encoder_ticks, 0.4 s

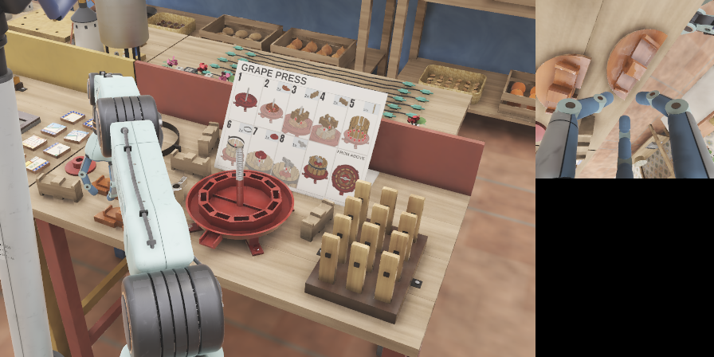R joints -45 67 40 4 77 -136, 424 497 84, -21 0 -98, -98 0 21, 37, tips 0 -27 146, 23 13 147, -23 13 147. Torso joints 291. Base. Camera -462 -339 946, 74 34 -58, 43 -90 2
1535,2807,2502,2093,2925,503,37,0,-27,146,23,13,147,-23,13,147,291,0,0,2048

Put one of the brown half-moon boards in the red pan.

1573,2744,2653,2092,2842,461,38,0,-27,146,24,14,146,-24,14,146,291,0,0,2048
